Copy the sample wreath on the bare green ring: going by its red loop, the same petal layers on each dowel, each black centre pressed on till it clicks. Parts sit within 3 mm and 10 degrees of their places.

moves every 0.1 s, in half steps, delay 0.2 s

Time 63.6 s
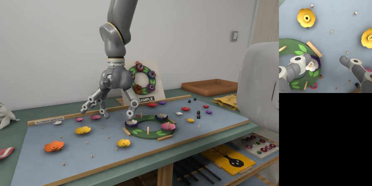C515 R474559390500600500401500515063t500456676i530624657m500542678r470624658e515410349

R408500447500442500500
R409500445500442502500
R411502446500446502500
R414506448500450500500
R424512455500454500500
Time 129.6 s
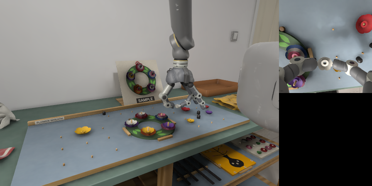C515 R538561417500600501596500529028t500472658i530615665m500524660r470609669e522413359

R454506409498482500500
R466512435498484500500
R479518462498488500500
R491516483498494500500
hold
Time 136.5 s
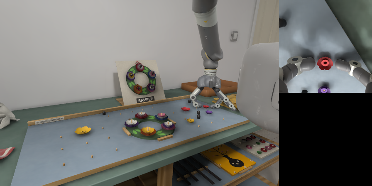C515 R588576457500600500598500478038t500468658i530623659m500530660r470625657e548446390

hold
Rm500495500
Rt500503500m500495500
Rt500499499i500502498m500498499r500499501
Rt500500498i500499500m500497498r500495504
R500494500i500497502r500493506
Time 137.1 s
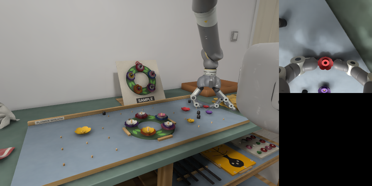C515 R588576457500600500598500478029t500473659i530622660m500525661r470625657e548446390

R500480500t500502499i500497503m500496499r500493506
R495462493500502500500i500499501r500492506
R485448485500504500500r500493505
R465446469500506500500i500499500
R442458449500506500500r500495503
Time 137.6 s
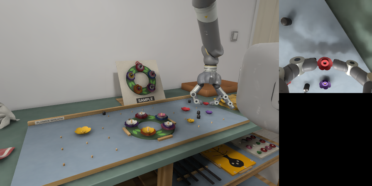C515 R586568455500600500597500477028t500472657i530616664m500524660r470614666e546439387

R424472433498508500500e432450452
R413484424498510500500i500495503r500496502
R409494419498510498500i500493505
R411498418498512500500
R409500419498512500500
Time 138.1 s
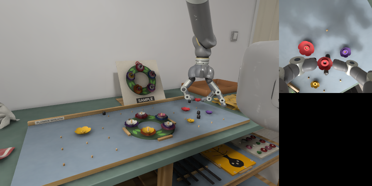C515 R565561437500600501595500469028t500472658i530611667m500524660r470608669e529425373

R409500419498512500500
R407500417498512500500
R407500417498512500500
R409502419498512500500
R409502421500512500500
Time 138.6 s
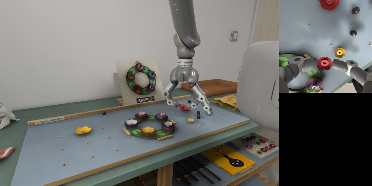C515 R540561414500600500590500457028t500472658i530608670m500524660r470608669e513417354

R411502420500510500500
R411500420498510500500
R417504424498510502500
R430508435498508502500
R450512455498504500500
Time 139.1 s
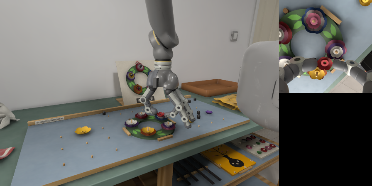C515 R515561391500600500585500448028t500472658i530608670m500524660r470608669e501414333

R470516475500502500500
R487514489500502500500
R496506496
hold
R500500500500500502500
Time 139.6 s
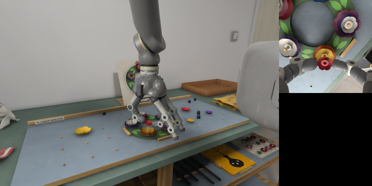C515 R507564384501600500584500445028t500472658i530608670m500524660r470608669e497416326

hold
hold
R500502502
R500508502
R500508500
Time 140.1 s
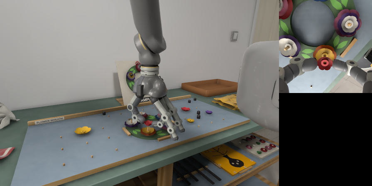C515 R507565384500600500584500445028t500472658i530608670m500524660r470608669e497416327

R500506500
R500504500
R500504500
R500504500
R500506500
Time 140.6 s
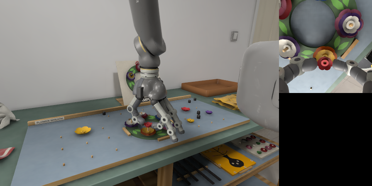C515 R507566384500600500584500445028t500472658i530608670m500524660r470608669e497417328

R500506500
R500506500
R500506500
hold
R500502500
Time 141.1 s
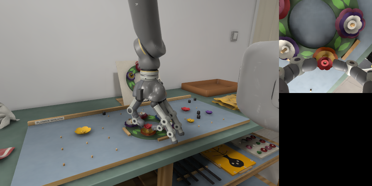C515 R507568384500600500584500445028t500472658i530608670m500524660r470608669e496418329

hold
hold
hold
Rt500501500m500498499
Rt500499500m500499500
Rt500498500m500502500
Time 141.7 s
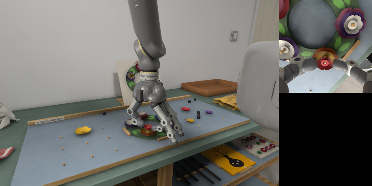C515 R507568384500600500584500445028t500472658i530608670m500524660r470608669e496418329

Rt500497500m500503500
Rt500497500m500503500
Rt500498500i500502499m500503500r500502499
Rt500499500i500509494r500509494
Rt500501500i500512491r500513491
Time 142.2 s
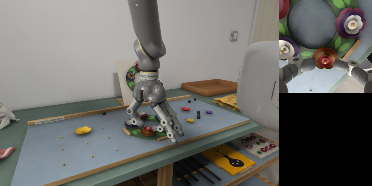C515 R507568384500600500584500445035t500469658i530608669m500527660r470608669e496418329

R502492500t500501500i500511491m500501500
R502480500i500508493r500508494
R509474507500498500500i500506495r500505496
R525478516500494500500
R549484533500490500500r500502498
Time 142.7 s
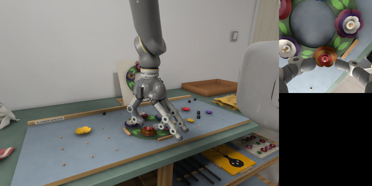C515 R508565385500600500584500446036t500469657i530622659m500528660r470622659e497416328

R574488549500488500500
R593494561500486500500
R600496565500484500500
R602498568500484500500
R602500568500484500500
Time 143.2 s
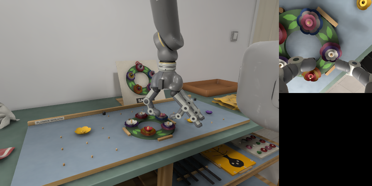C515 R529562399500600500590500457036t500469657i530625657m500528660r470624657e508413344

R602502568500484498500
R602502568500484498500
R597508563500486500500
R585514556500488500500
R563520540502490500500
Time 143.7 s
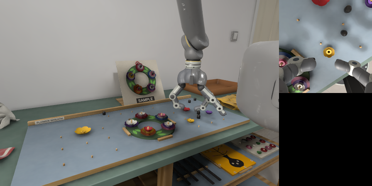C515 R557563418500600499596500471036t500469657i530625657m500528660r470624657e524418365

R532524521502494500500
R511522507
hold
hold
R502498498
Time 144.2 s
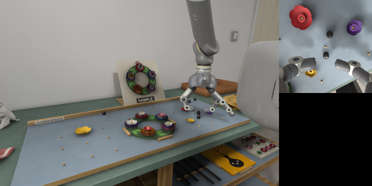C515 R566568424500600500597500477036t500470657i530625657m500528660r470624657e530423373

hold
R500510500t500505500m500495500
R502524500500498500500
R502532500m500495500
R500532500t500503500m500497500
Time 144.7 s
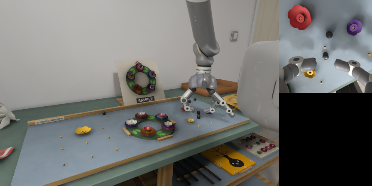C515 R567571423500600500597500477029t500472657i530625657m500525660r470624657e531424374

R500522500t500499500i500499501m500498499r500499501
R500508500t500500499i500495505m500497498r500495504
Rt500499500i500500499m500499500r500501500
Rt500501499i500499501m500497499r500498502
Rt500502501i500503497m500501501r500503498
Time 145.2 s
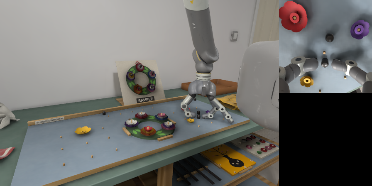C515 R567575423500600500597500477024t500474657i530621660m500521659r470622659e531427376

Rt500502500i500503497m500498500r500499501
Rt500505501i500504496m500496501r500502498
Rt500505500r500501499
Rm500496500
Rt500504500m500495500
Rt500504500i500504496m500495500
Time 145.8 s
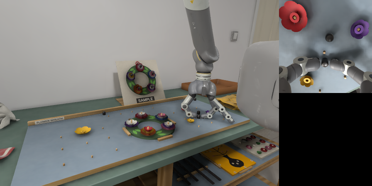C515 R567575423500600500597500477015t500479658i530620661m500517660r470625657e531427376

Rt500499500m500499500
Rt500500499i500502498m500498498r500497503
R500494500t500501498i500499501m500497497r500493506
R500482500t500503498i500497502m500496498r500493506
R494464495t500503499i500497502r500493506e486480479
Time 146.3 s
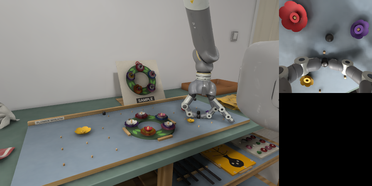C515 R567575424500600500597500477012t500480658i530619662m500515659r470623659e531427376

R485450489500496500500i500497502r500493505e481466466
R466448475500492500500i500494504e478456456
R443456461500492500500i500493505e469454447
R425472445498492498500r500495503e461460440
R411486436498490498500i500495503r500494504e457468438
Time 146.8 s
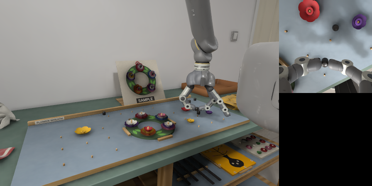C515 R559563418499600501598501481011t500480658i530612667m500515660r470613667e526417365

R408494433500490500500e455476438
R408500433500492500500
R417504438498492500500i500498501r500498501
R430506447498492500500
R449512463500494502500
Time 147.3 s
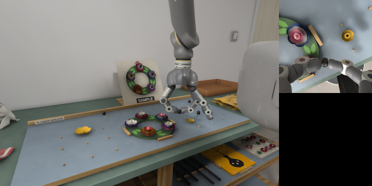C515 R535561400500600500600500490011t500480658i530606670m500515660r470607670e514410348

R472516479500494502500
R487514491
hold
hold
hold
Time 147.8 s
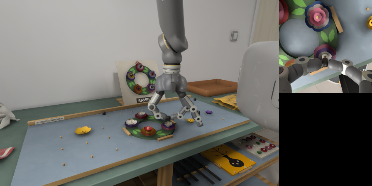C515 R527564394500600500600500494011t500480658i530606671m500515660r470606671e511411345

R500504500
R500510500
R502510502
R502506502
R500504500
